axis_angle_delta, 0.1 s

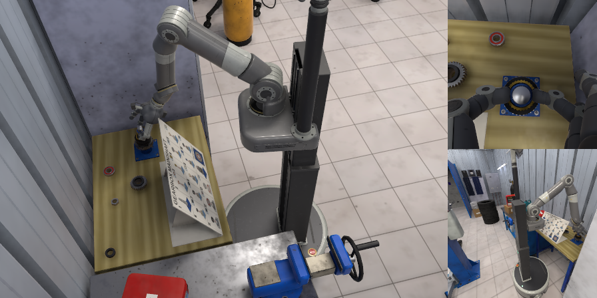R 615 -134 131, 56 11 -82, 18 -98 -1, 28, tips 0 -28 158, 30 94 176, 0 23 160, -30 106 171. Base. Camera 199 1192 1513, 2 -65 -76, -100 3 -6

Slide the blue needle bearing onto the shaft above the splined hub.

position: 0.0 0.0 -1.2; rotation: -0.52 -0.47 -0.71 0.1; gripper: 1.3; thumb: 0.0 0.6 -0.2; index: 0.0 0.0 0.0; middle: 0.0 -0.8 -0.3; ring: 0.0 0.2 -0.1
base: 0.0 0.0 0.0
